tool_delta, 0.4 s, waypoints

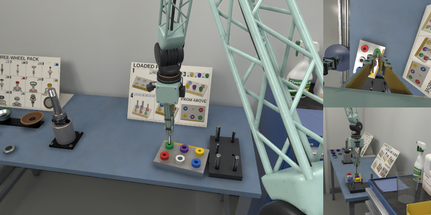R 20 681 837, 1 100 0, 17 0 99, 10. Base. Camera 816, -1 56 83, 100 2 0

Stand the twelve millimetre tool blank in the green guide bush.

R501500508500501500490 B500500500
